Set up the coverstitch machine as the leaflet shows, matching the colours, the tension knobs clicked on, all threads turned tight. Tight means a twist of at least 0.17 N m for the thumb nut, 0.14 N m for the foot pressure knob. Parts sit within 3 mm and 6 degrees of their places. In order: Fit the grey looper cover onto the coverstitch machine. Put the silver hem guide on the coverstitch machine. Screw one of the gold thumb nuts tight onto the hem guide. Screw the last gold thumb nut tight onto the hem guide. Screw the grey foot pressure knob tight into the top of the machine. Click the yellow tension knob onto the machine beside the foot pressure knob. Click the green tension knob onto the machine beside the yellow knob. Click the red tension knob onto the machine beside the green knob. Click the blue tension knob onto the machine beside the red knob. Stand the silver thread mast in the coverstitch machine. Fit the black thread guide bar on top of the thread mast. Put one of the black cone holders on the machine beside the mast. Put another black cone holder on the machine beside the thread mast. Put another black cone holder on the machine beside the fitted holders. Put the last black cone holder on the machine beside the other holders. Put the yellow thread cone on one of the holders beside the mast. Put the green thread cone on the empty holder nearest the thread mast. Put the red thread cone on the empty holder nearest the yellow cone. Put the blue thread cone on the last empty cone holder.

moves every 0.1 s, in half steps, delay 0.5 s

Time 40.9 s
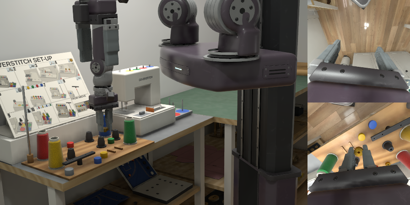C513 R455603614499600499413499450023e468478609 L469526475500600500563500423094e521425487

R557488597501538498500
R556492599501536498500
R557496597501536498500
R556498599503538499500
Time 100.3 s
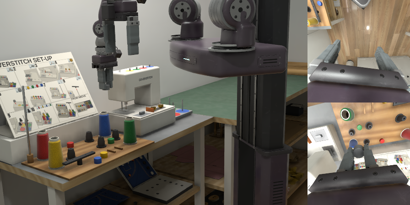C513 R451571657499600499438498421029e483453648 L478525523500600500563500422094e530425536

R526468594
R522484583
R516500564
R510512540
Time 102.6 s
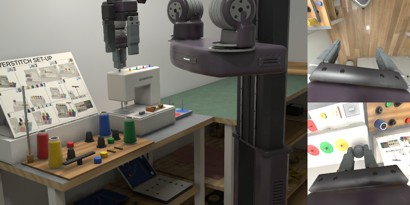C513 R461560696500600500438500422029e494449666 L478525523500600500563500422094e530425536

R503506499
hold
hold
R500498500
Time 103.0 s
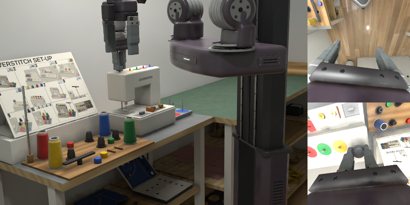C513 R461562696500600500438500422029e493451666 L478525523500600500563500422094e530425536

hold
hold
hold
hold
R501498498
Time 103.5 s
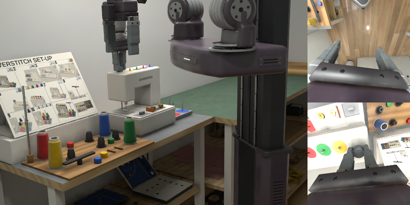C513 R461563696500600500438500422029e493451667 L478525523500600500563500422094e530425536

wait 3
R501498498500500500510
R501498498500500500504
hold
R500500496
R504500491
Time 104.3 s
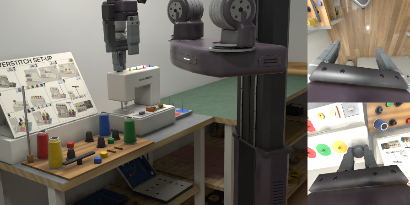C513 R461563696500600500438499422029e493451667 L478525524500600500563500422094e530425536

R517500479
R528498472
R527498485
R512498509
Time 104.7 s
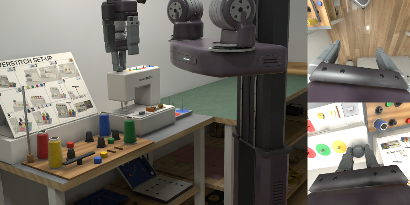C513 R460563696500600499438499422033e493451667 L478525523500600500563500422094e530425536

R475498542
R450500552
R454498531502500501500
R482498495
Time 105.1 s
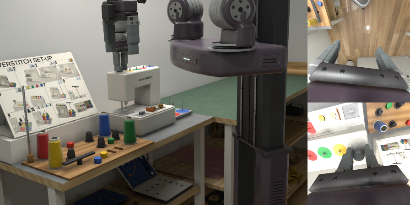C513 R464563693500600500438500422033e495450665 L478525524500600500563500422094e530425536

R529500458
R559496448
R552496464
R520496503
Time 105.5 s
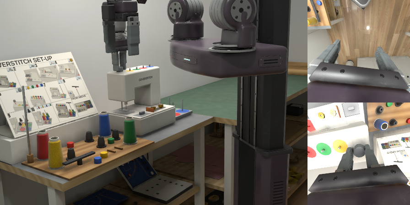C513 R457563699500600499438499422033e491453669 L477526522500600500563500422094e530425536

R475498542
R447502555
R450502534
R482500495
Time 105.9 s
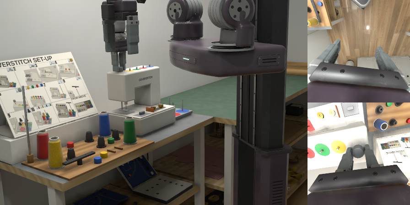C513 R463563693499600500438500422033e495449665 L478525524500600500563500422094e530425536

R531498458
R559494448
R552494466
R520496503
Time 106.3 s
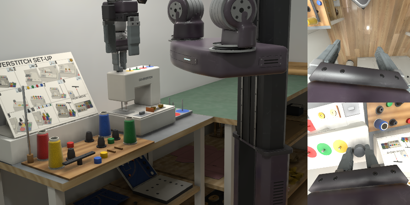C513 R457563699500600499438499421033e491453669 L477526522500600500563500422094e530425536

R475500542
R447502555
R450502534
R482500495
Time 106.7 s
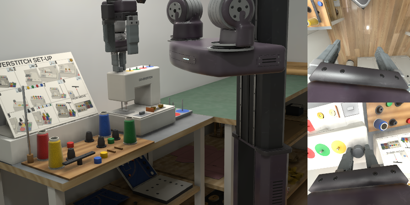C513 R463563693499600500438500422033e495449665 L478525524500600500563500422094e530425536

R529498458
R559494448
R552494464
R520496503
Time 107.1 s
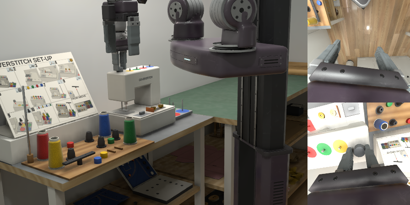C513 R456563699500600499438499421033e491453669 L477526523500600500563500422094e530425536

R475500542
R447502555
R450502534
R482500495
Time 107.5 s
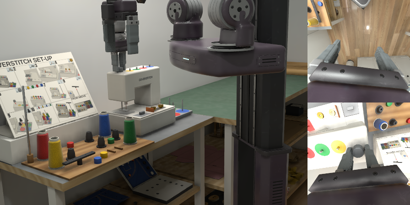C513 R463563693499600500438500422033e495449665 L478525524500600500563500422094e530425536

R529498458
R559494448
R554494465
R520496503
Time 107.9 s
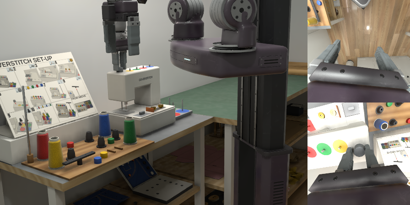C513 R457563699500600499438499421033e491453669 L477526522500600500563500422094e530425536

R475500542
R447502555
R451500533
R480500497
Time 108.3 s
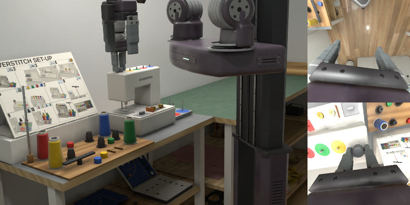C513 R463563693499600500438500422033e495449665 L478525524500600500563500422094e530425536

R528498460
R558494449
R558496460
R526496495500500500503
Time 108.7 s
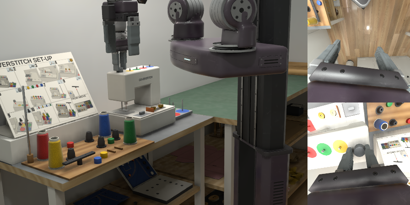C513 R458563699500600499438499421033e491453669 L477526522500600500563500422094e530425536

R491500518
R471502525498492499500
R477500515498470499500
R492500503500448500500
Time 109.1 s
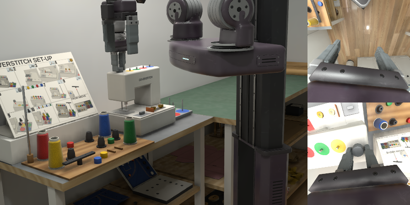C513 R463563694499600500438500421033e495449665 L478525524500600500563500422094e530425536

R501496496502438501500
R504496495502444501486
R504496495500466500500
hold
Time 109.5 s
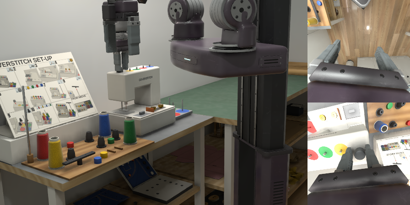C513 R461563696500600499442499418036e493451667 L478525523500600500563500422094e530425536

hold
hold
R503498499500500500492
hold
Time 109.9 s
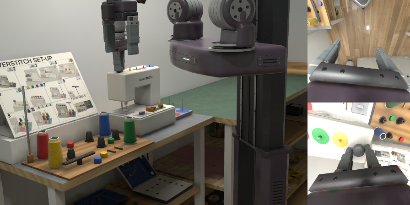C513 R460563696500600500479500402029e493451667 L478525523500600500563500422094e530425536

hold
R503498499500528500500
R503498499500556500500
R503498499500570500500
R503498499500486500500
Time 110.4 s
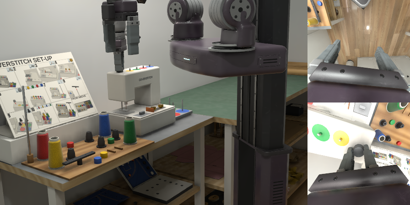C513 R460563696500600500481500402029e493451667 L478525523500600500563500422094e530425536

hold
hold
hold
hold
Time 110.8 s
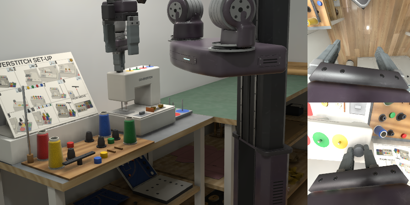C513 R460563696500600500452500412029e493451667 L478525523500600500563500422094e530425536

R504500500500508500490
R504500500500516500500
R504500501500514500500
hold
hold
